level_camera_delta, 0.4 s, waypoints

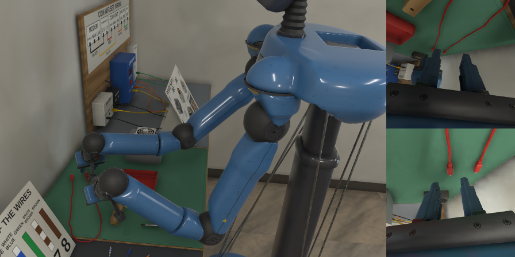R -354 744 1072, -30 79 54, -87 0 -49, 34. L -260 686 831, -40 71 58, -82 0 -57, 34. Base. Camera 805, 3 46 89, 100 -6 0

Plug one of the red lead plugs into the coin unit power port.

R490543516500500500500 L500500500 B500500500
